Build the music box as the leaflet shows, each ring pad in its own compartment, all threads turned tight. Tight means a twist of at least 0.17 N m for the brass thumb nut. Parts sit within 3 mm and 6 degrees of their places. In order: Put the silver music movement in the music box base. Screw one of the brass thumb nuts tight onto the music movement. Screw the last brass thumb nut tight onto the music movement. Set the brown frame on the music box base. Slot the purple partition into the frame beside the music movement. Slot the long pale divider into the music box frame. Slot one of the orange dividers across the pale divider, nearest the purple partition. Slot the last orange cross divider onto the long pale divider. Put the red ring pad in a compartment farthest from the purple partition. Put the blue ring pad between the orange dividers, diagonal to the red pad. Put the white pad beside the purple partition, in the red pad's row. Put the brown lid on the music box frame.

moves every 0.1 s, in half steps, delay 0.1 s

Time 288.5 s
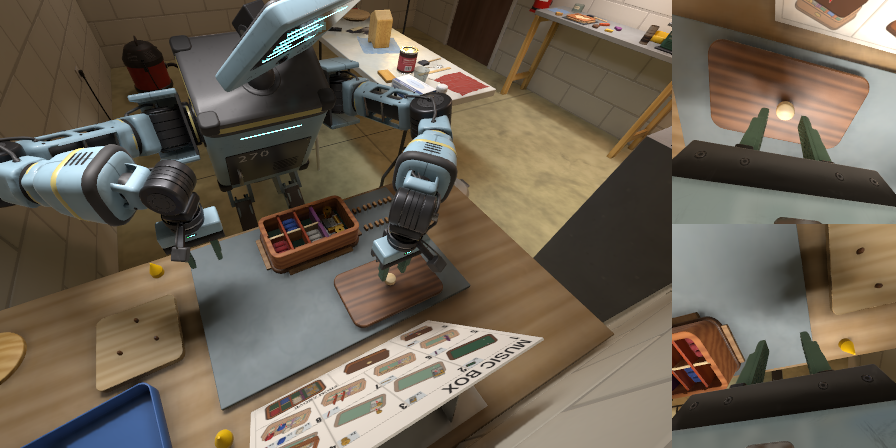C550 R433643344500600500410500457045e356591352 L538654344500600500411500455042e559597418

L499526496
L499524498
L500520500
L500512500
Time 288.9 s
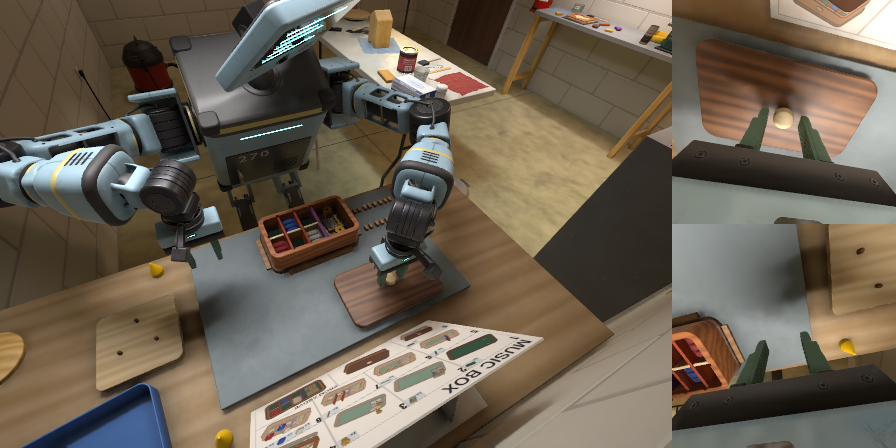C550 R433643344500600500410500457045e356591352 L538659344500600500410500456042e559600417

hold
hold
hold
L500500500500500500460
L500500500500500500460
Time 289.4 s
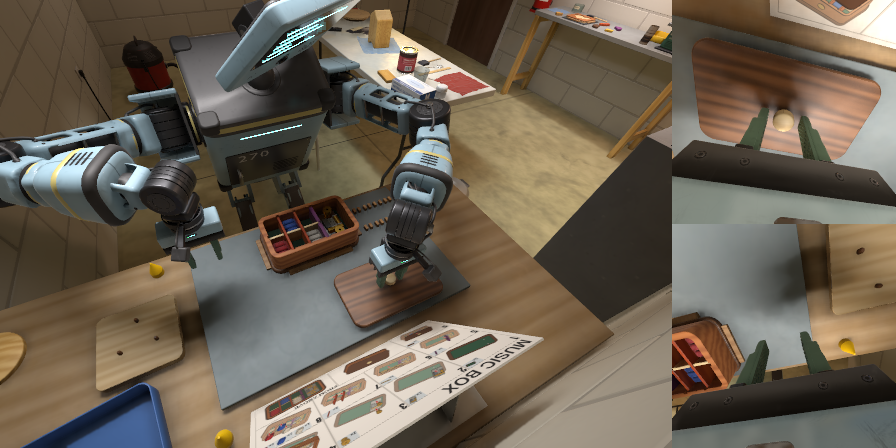C550 R433643344500600500410500457045e356591352 L538660343500600500410500456042e559600417

L500500500500500500460
hold
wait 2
L500494500
L500486500
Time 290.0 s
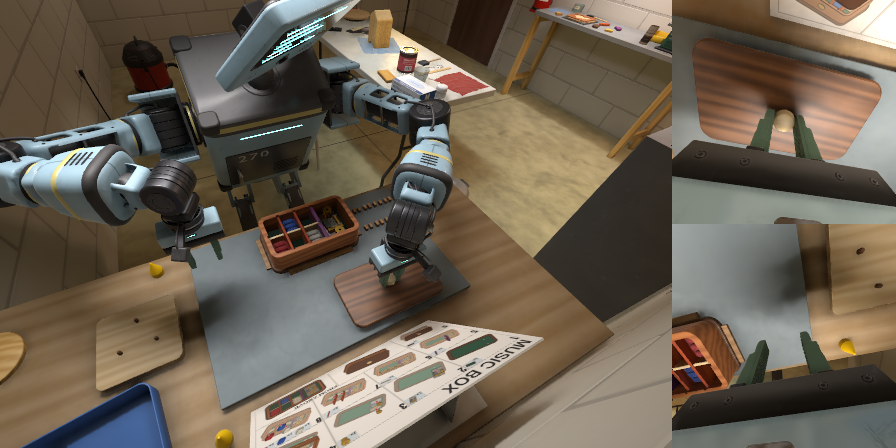C550 R433643344500600500410500457045e356591352 L538660344500600500410500456027e559600417

L500468500
L500448500
L493434505e492462501
L481432511e493460505
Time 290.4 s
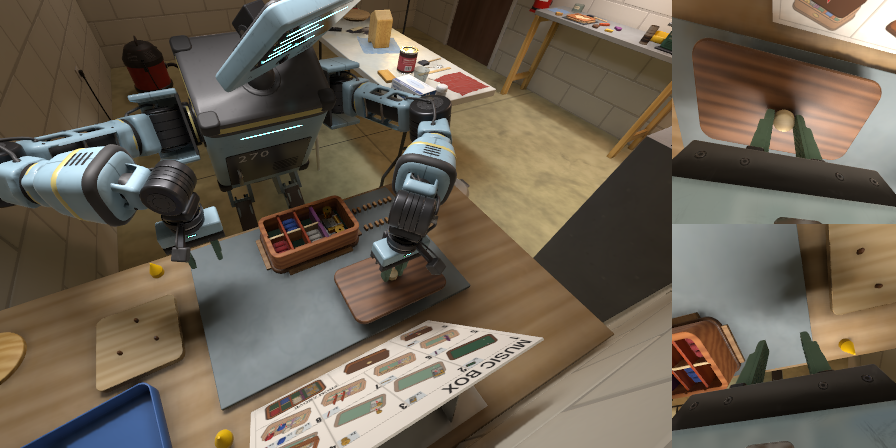C550 R433643343500600500410500457045e356591352 L537650344500600500410500456027e558596418

L466440523e499466509
L449456535e502468512
L431474545e505476515
L419486554e501478510
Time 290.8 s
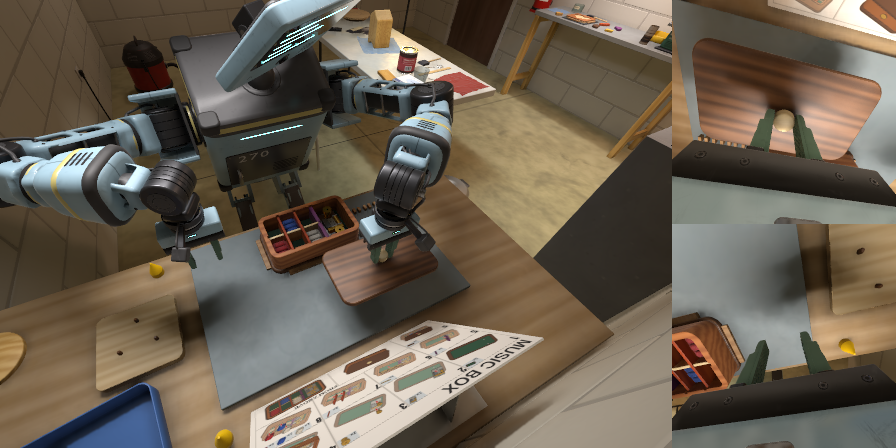C550 R433643343500600500410500457045e356591352 L528641349500600500410500456027e558590419

L412494558e498480507
L410496559e492482501
L409498560500498500500e486482496
L410498559e480482492
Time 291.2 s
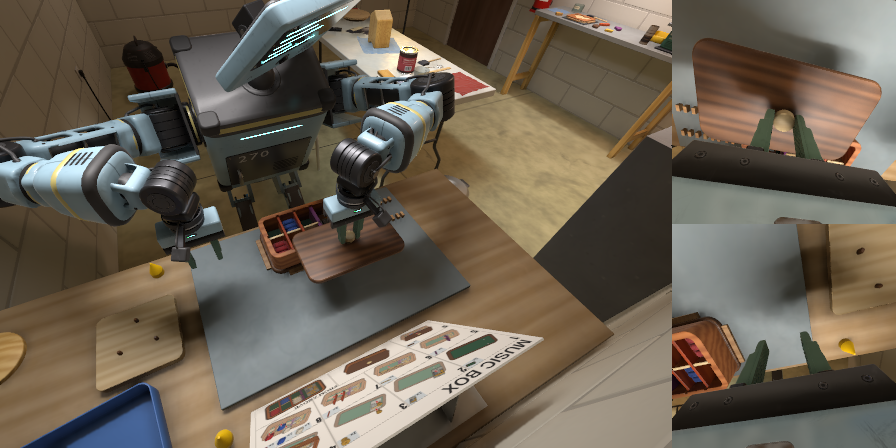C550 R433643344500600500410500457045e356591352 L507641363500600500411500455027e557585421

L419496554e480482492
L431496545501500502500e480486490
L448498533e482488491
L467498522
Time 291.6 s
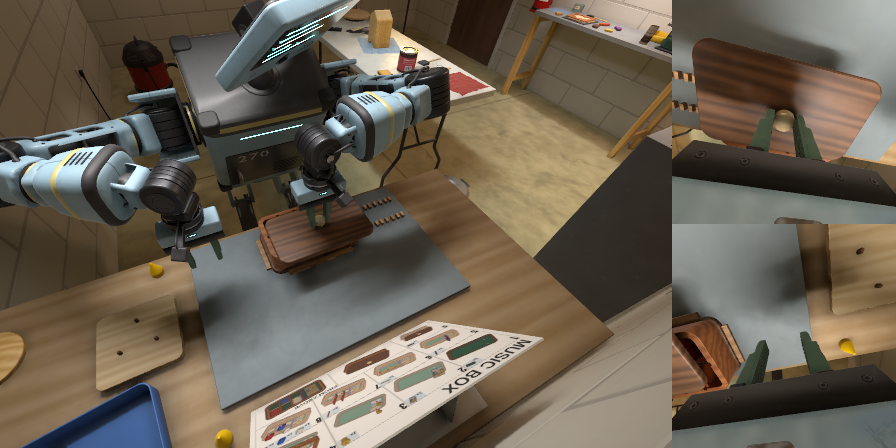C550 R433643344500600500410500457045e356591352 L493640372500600500411500455027e554582419

L481498513
hold
L498498501
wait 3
L497500503
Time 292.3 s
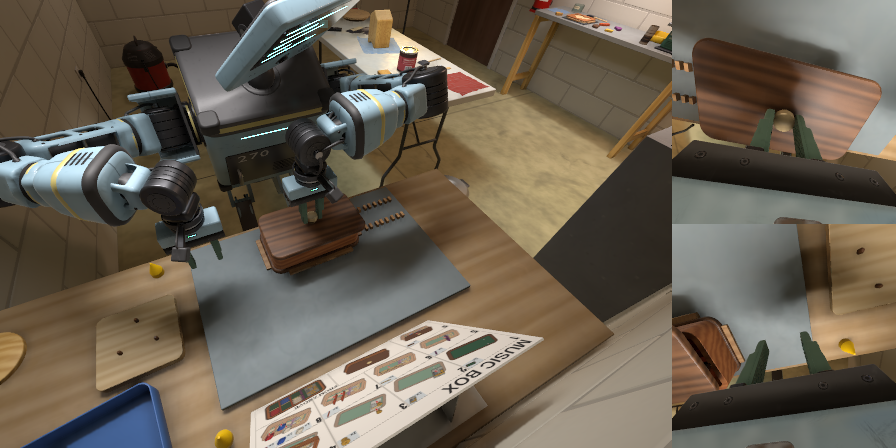C550 R433643344500600500410500457045e356591352 L489640374500600500411500455027e552581418

L494504508
L493506515
L490508520
L491508518
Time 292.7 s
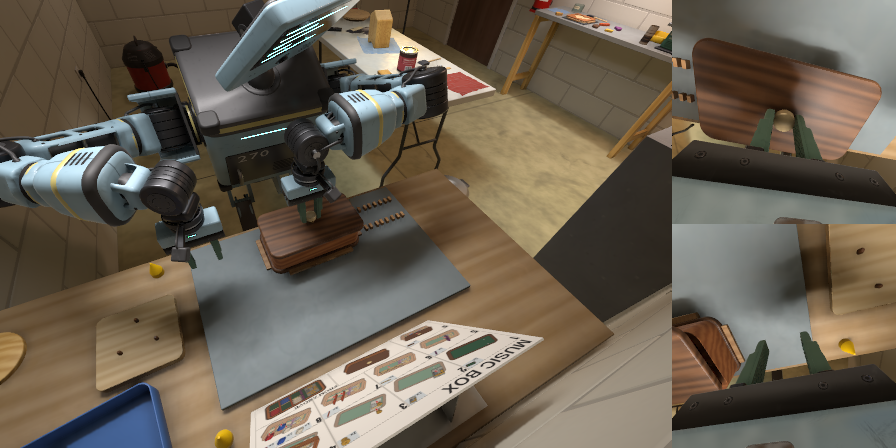C550 R433643343500600500410500457045e356591352 L488641376500600500411500455027e552581418

L494504513
L498500507
hold
L500498500
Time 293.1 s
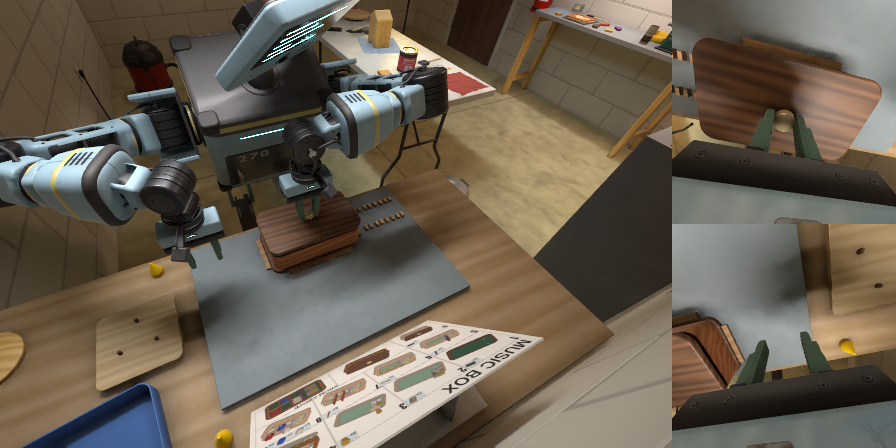C550 R433643343500600500410500457045e356591352 L487643379500600500411500455027e552581418

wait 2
L500500500
L500504500
L500508500
L500508500
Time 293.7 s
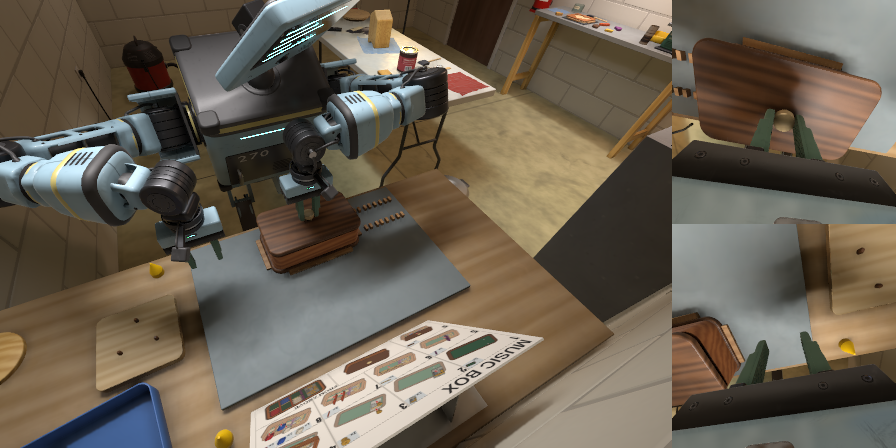C550 R433643344500600500410500457045e356591352 L487644379500600500411500455027e552582418

L500508500
hold
L500502500
hold
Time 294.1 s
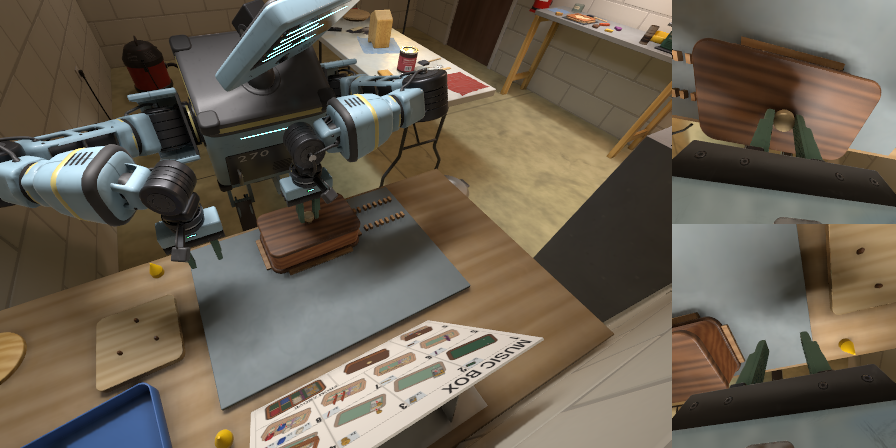C550 R433643344500600500410500457045e356591352 L487645379500600500411500455027e552583418

hold
L500502500500500500513
hold
hold
hold
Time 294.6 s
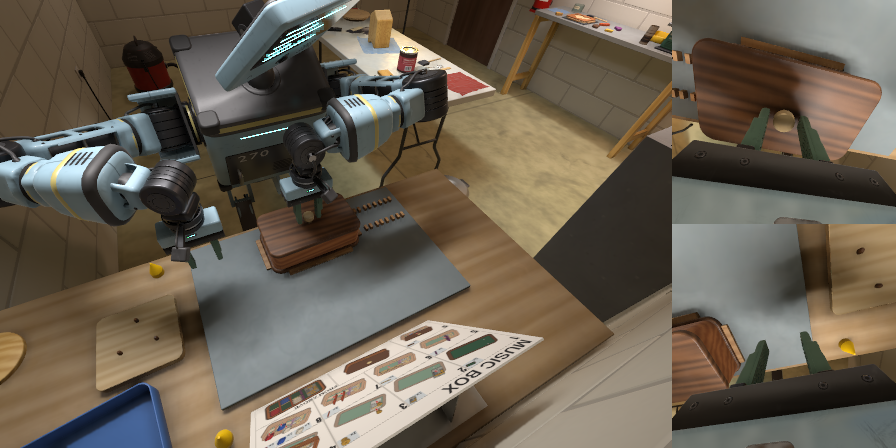C550 R433643344500600500410500457045e356591352 L487646379500600500411500455040e552583418

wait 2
L500492500500500500520
L501482502
L504466505
L510450509e507472521
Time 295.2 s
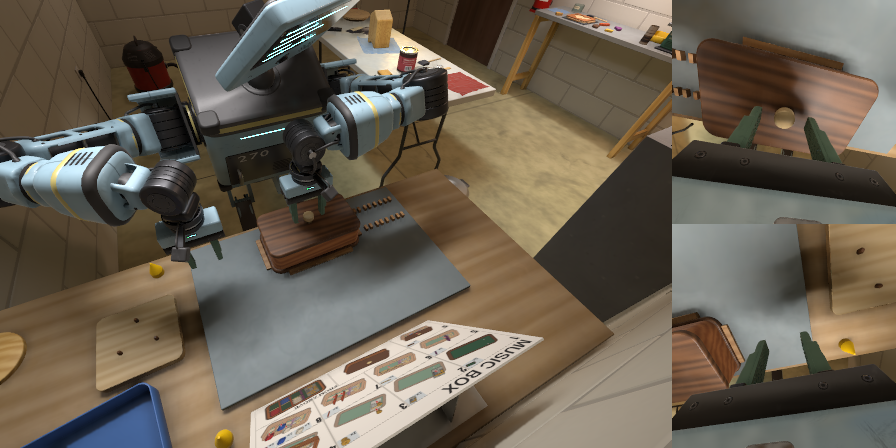C550 R433643344500600500410500457045e356591352 L487643379500600500411500455060e552582418

L520436516e513466531
L528430524e520468538
L529434528
L528444526
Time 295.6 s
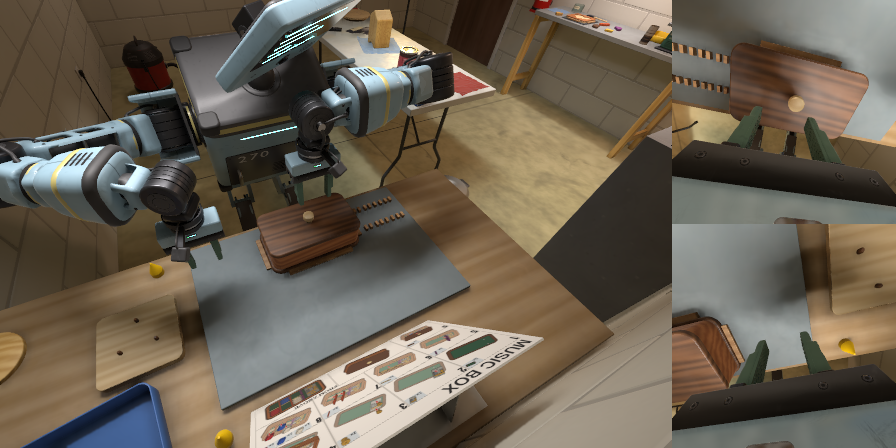C550 R433643344500600500410500457045e356592352 L491629383500600500411500455060e555576424

L521464518
L513478512
L505490507
hold
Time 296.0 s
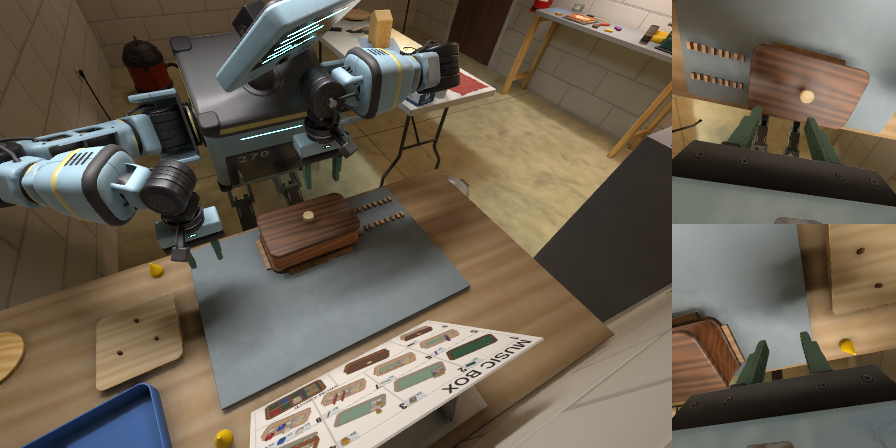C550 R433643344500600500410500457045e356591352 L495622387500600500411500455060e559573430

L500500500
hold
hold
hold
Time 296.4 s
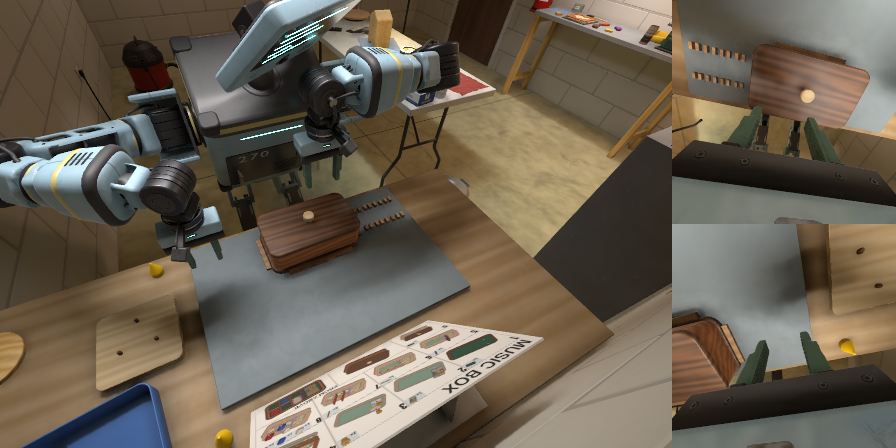C550 R433643344500600500410500457045e356591352 L495622387500600500411500455060e559573430

hold
hold
hold
hold
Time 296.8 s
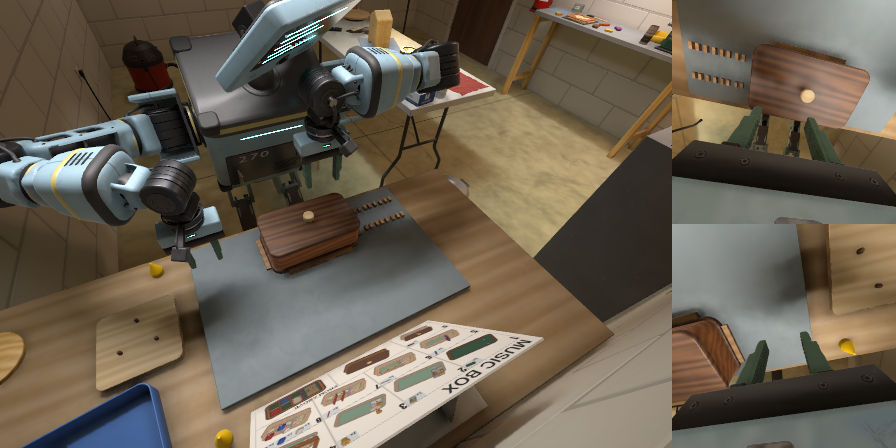C550 R433643344500600500410500457045e356591352 L495622387500600500411500455060e559573430

done
